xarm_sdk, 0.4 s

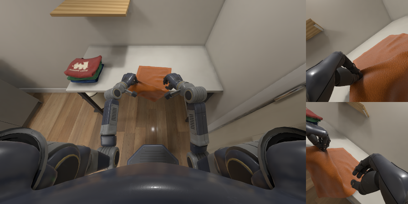R 502 -81 94, 35 23 -91, 87 27 40, 10, tips 15 34 124, 21 60 125, 4 60 125, -13 61 122, -27 63 109. L 588 119 26, 48 -24 -84, -82 23 -53, 0, tips 11 -46 124, 21 -46 124, 3 -60 128, -13 -48 122, -27 -49 109. Base. Head 0 60. Camera 99 0 585, 50 0 -87, 0 -100 0
right.set_servo_cartesian([501.8, -81.5, 94.3, 156.1, -6.3, 109.9])
right.set_gripper_position(92)
right.move_thumb(15.5, 34.3, 123.7)
right.move_index(21.2, 59.6, 125.2)
right.move_middle(4.1, 59.8, 125.4)
right.move_ring(-12.9, 60.6, 121.5)
right.move_little(-27.5, 62.8, 109.0)
left.set_servo_cartesian([588.2, 118.6, 25.5, -147.9, -5.0, -109.1])
left.set_gripper_position(0)
left.move_thumb(10.7, -46.1, 124.0)
left.move_index(20.9, -45.8, 124.1)
left.move_middle(2.8, -60.2, 127.8)
left.move_ring(-12.8, -47.8, 121.8)
left.move_little(-27.1, -49.4, 109.4)
base.move(0.0, 0.0, 0.0)
head.move(-0.1, 59.9)

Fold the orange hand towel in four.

right.set_servo_cartesian([550.4, -68.3, 88.7, 160.9, -5.0, 109.9])
right.set_gripper_position(110)
right.move_thumb(14.6, 32.9, 124.3)
right.move_index(21.2, 60.3, 124.8)
right.move_middle(4.1, 60.7, 125.0)
right.move_ring(-12.9, 60.5, 121.5)
right.move_little(-27.4, 62.8, 109.0)
left.set_servo_cartesian([588.4, 118.5, 24.9, -147.9, -5.1, -109.1])
left.move_thumb(18.7, -74.5, 110.6)
left.move_index(19.4, -32.0, 117.2)
left.move_middle(4.8, -45.8, 121.3)
left.move_ring(-12.6, -47.5, 121.5)
left.move_little(-27.1, -49.3, 109.4)
head.move(-0.2, 59.8)
